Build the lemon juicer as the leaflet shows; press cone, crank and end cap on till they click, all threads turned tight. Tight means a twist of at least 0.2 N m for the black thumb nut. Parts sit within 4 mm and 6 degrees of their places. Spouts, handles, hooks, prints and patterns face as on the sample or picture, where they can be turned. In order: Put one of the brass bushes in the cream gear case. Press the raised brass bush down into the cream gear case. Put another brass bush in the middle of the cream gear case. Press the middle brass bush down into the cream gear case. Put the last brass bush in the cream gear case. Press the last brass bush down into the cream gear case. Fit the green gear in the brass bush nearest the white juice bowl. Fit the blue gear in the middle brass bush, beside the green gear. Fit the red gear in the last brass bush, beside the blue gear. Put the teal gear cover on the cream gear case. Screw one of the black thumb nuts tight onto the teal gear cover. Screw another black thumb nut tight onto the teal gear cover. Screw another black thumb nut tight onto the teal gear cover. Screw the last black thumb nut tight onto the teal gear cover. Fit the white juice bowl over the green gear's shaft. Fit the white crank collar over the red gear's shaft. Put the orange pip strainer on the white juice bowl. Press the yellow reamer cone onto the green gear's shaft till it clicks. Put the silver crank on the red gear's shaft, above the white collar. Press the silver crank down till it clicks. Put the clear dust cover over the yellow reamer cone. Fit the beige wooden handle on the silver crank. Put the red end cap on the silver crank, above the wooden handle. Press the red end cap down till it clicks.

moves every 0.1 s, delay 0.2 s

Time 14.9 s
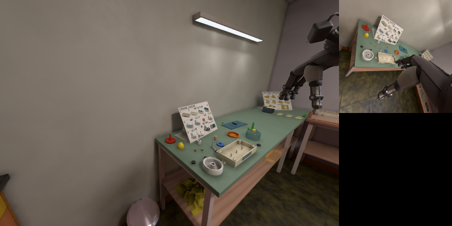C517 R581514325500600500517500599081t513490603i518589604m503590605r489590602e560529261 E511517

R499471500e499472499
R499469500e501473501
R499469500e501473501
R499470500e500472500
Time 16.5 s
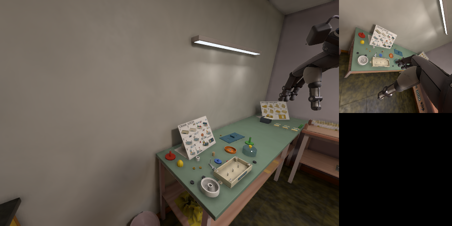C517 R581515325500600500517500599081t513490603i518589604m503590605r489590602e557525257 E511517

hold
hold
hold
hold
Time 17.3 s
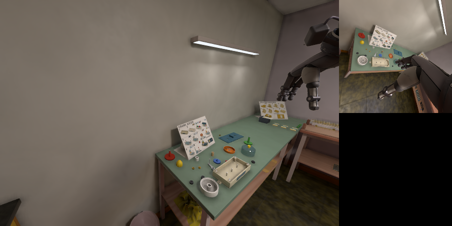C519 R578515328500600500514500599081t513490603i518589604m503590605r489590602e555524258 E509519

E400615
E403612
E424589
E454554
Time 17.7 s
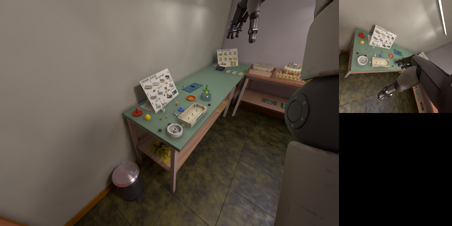C544 R536505351500600500477500597081t513490603i518589604m503590605r489590602e540515278 E487544

hold
hold
hold
hold
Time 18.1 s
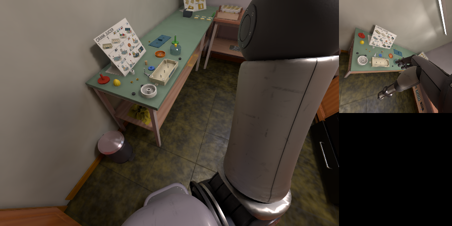C555 R516501357500600500462500592081t513490603i518589604m503590605r489590602e532511286 E478555

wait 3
B501495504
B504488510
B507480517
B509473522
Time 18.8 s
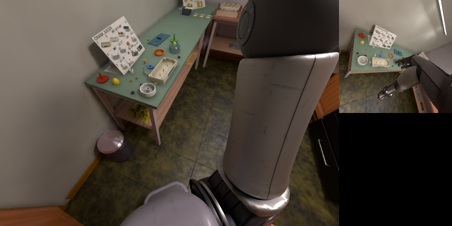C555 R516501357500600500462500592081t513490603i518589604m503590605r489590602e533511287 E478555

B511466528
B513459534
B516453539
B518448543
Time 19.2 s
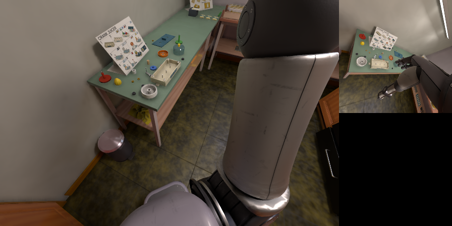C555 R516501357500600500462500592081t513490603i518589604m503590605r489590602e533511288 E478555

B520444547
B520439551
B521434553
B522432555
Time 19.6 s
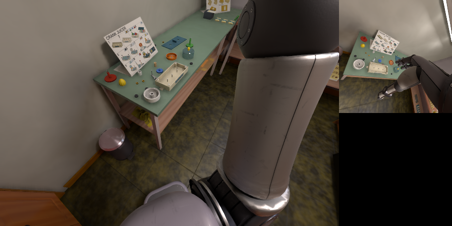C555 R517501357501600500462501592081t513490603i518589604m503590605r489590602e537511287 E478555

R510501494 B524431557
B526431559
B526430559
B526431559
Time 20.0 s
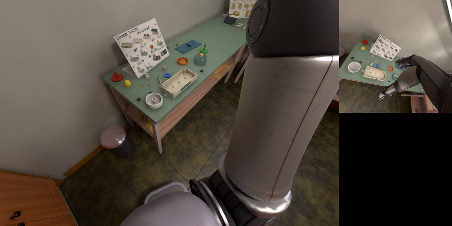C555 R519500356499600500462500592081t513490603i518589604m503590605r489590602e536510288 E478555

B526432558
B526435556
B524437553
B521441550
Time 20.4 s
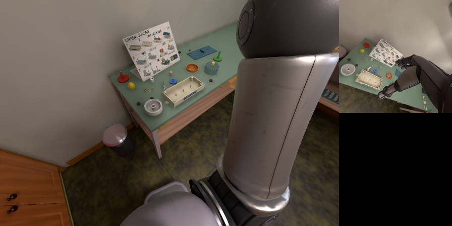C555 R516502357500600500462500592081t513490603i518589604m503590605r489590602e533511288 E478555

B518445546
B517451541
B515456537
B513462532
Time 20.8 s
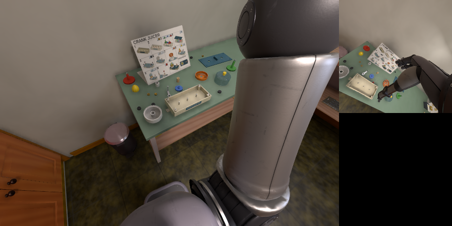C555 R516501357500600500462500592081t513490603i518589604m503590605r489590602e532511287 E478555

B510469526
B508477519
B505484513
B502491508
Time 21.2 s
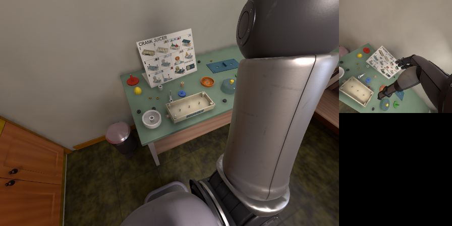C555 R516502357500600500462500592081t513490603i518589604m503590605r489590602e531511286 E478555

hold
hold
hold
hold
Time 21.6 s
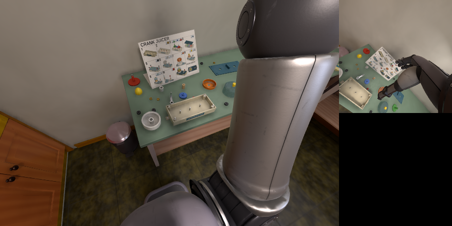C555 R516501357500600500462500592081t513490603i518589604m503590605r489590602e531511285 E478555

hold
hold
hold
hold
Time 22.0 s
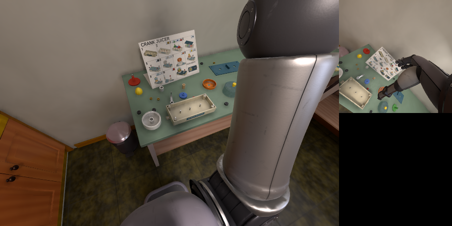C555 R516501357500600500462500592081t513490603i518589604m503590605r489590602e532511286 E478555

hold
Rr500499500
Ri501500500m501500500r500483501
Ri502500500r501456489
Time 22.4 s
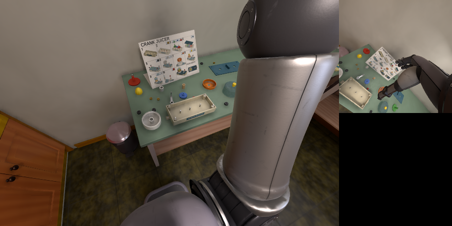C555 R516501357500600500462500592081t513490603i518589604m503590605r489590602e532511286 E478555

Rm502500500r502448464
Rr502465456
Rr501488467
hold
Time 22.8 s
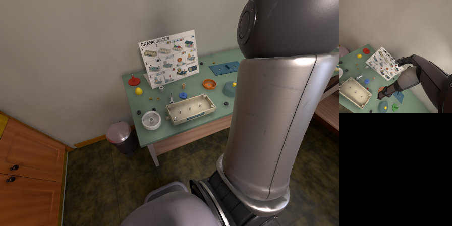C555 R516501357500600500462500592081t513490603i520589604m505590605r491534564e532511286 E478555

Rr500500495
hold
R499502501499501500500
R498509505498503500500
R498520513495506499500
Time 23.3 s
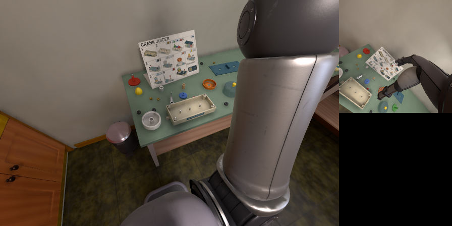C555 R516501357500600500462500592081t513489603i520589604m505590605r491534556e532511286 E478555

R496532520492509498500e497508513
R495545527489512497500e497513520
R494558533487515496500e497516523
R494571536486517494500e495519525
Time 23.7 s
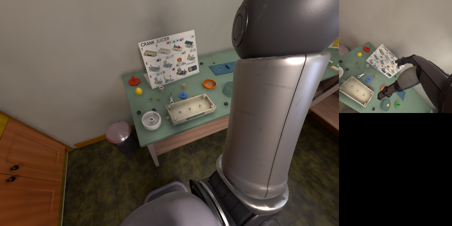C555 R515509362501600493469507595081t513489603i520589604m505590605r491534556e531513290 E478555

R492581536486518491500e494522527
R490590535487518489500e493526528
R487596532490518487500e493529529
R485600528493516486500e494532529
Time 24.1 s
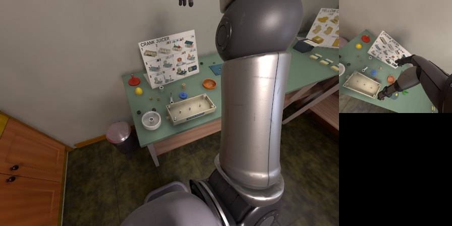C555 R514534374505597476490525596081t513489603i520589604m505590605r491534556e529521299 E478555

R482601524496513485500e495535528
R478599519500510486500e495537527
R474595515503507489500e497538525
R470589511507504492500e498539522
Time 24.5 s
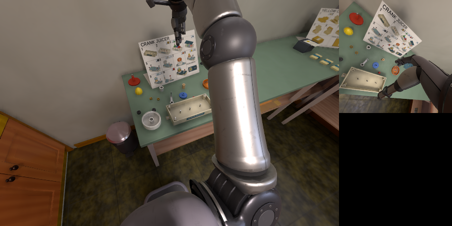C555 R509569383516592465513533593081t513489603i520589604m505590605r491534556e526533309 E478555

R466581508510502496500e500538519
R462573505512500500500e501538517
R459562503514498504500e503536515
R458551502514497507500e504535512
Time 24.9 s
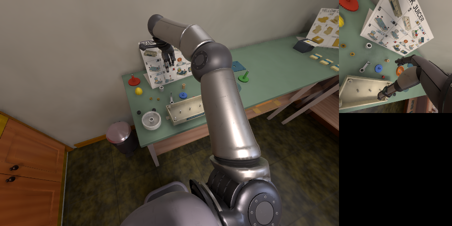C555 R499600388522593471520525595081t513489603i520589604m505590605r491534556e526546316 E478555

R459540501514498509500e504532509
R462531500513498511500e504529508
R466523499512499512500e505525506
R470516498510499511500e504521504
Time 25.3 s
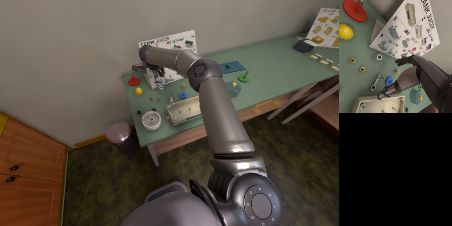C555 R484618389515598486516511598081t513489603i520589604m505590605r491534556e527558319 E478555

R477510499508499509500e503517503
R483505499506499507500e503512502
R490502499
hold
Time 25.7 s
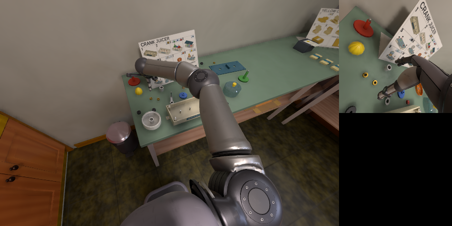C555 R474624390503600498514502599081t513489603i520589604m505590605r491534556e528564321 E478555

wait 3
R500499498
R499498497
hold
hold
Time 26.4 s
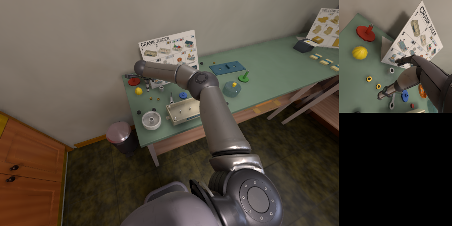C555 R472624390500600500514500599081t513489603i520589604m505590605r491534556e528565321 E478555

hold
R500508498t500501501i500497501m500498500
R500518498t500510501i500487501m500490500
R500529498t500513501i500486501m500488500
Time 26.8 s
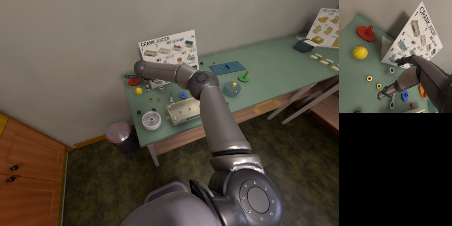C555 R472625389500600500514500599081t513489603i520588604m505589605r491534556e528565321 E478555

R499532499t500512501i500489500m500488500
R499530499i500490500m500488500
R499524499t500503499i500489500m500488500
R500515499t500503498i500489500m500488500
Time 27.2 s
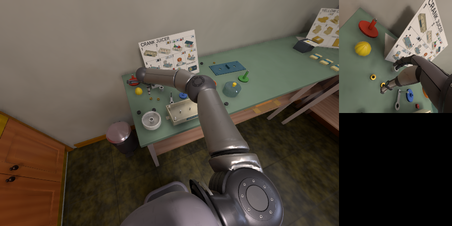C555 R472635389500600500514500599057t513504606i520572606m505574605r491534556e526569321 E478555

Rt500508499i500495500m500495500
Rt500510500i500496500m500495500
Rt500507500i500499500m500499500
Rt501512498i500491498m500491498r500500499
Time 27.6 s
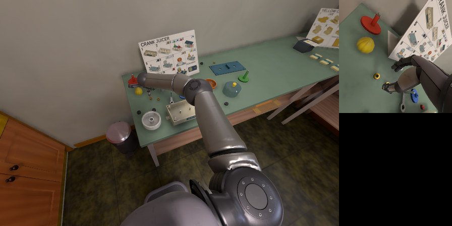C555 R472639389500600500514500599038t513512605i520562606m505563605r491534556e525572321 E478555

Rt500503500i500499500m500498500
R499500498t500507499i500497499m500496499
R498508499t499500501i500503501m500502501
R496517499r500500501
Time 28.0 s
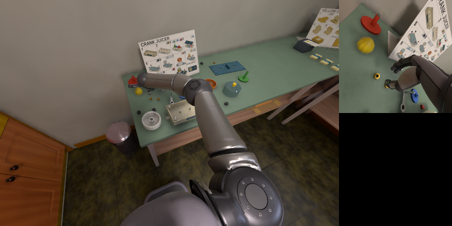C555 R472639389500600500514500599028t513518604i520558605m505559605r491534555e525572321 E478555

R494524500501500501500
R493527500t500499500i500501500
R494526500e488522496
R496523500
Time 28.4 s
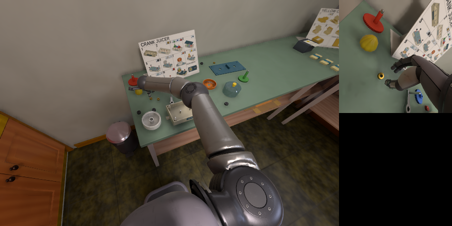C555 R470646390500600500514500599029t512518605i520560606m505560605r491534556e522576320 E478555

R497518499
R498513499
R499507498
R500503499
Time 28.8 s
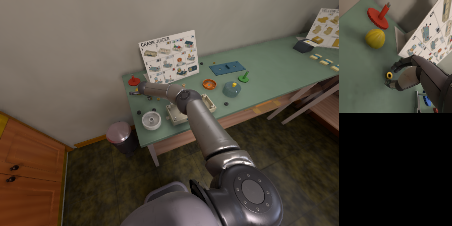C555 R469654390499600500514500599030t512518604i520560606m505560605r491534556e519582318 E478555

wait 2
Rm500501500
Rt500505500i500495500m500496500
Ri500494500m500495500
Rt500505500i500494500m500495500
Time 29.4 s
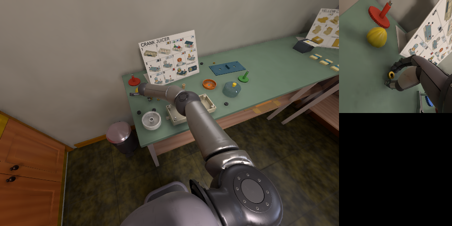C555 R469655390499600500514500599029t513518605i520560606m505560605r491534556e518583318 E478555

Rt500505500i500494500m500495500
Rt500505500i500494500m500495500
Rt500505500i500494500m500495500
Rt500506500i500493500m500495500
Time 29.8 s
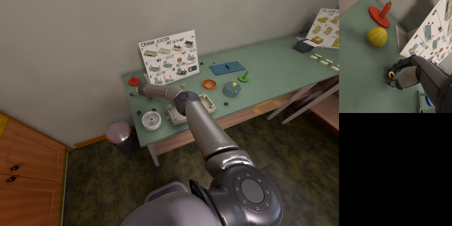C555 R469655390499600500514500599017t513523605i520552606m505553605r491534556e518583318 E478555

Rt500502499i500498499m500499499
Rt500508497i499497498m500497498r500500499
Rt501514496i499495498m500495498r500500497
Rt502517495i499493498m499493498
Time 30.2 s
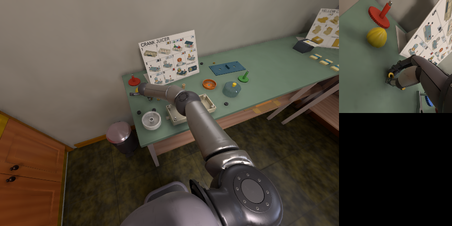C555 R469655390499600500514500599014t513523605i520549605m505551605r491534556e518583318 E478555

Rm499493497
Rr500500498
Ri498493497r500500498
Rm500493497r500500498
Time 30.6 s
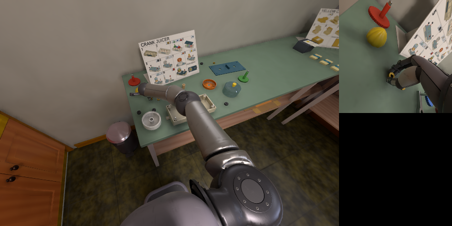C555 R469655390499600500514500599011t513525604i520548606m505550605r491534553e518583318 E478555

Rr500500498
R500498498t501514496i499494498r500500498
R506489495500503500500t501515496r500501498
R514478490500506500500r500501498
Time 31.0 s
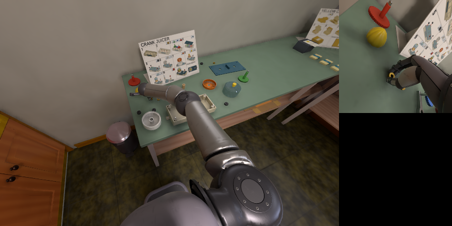C555 R469655390499600500514500599011t513525604i520548605m505550605r491534550e518583318 E478555

R527471482500509500500r500501498
R538470474500512500500e549468509
R545473469500514500500
R547474468500515500500i498493497r500501499
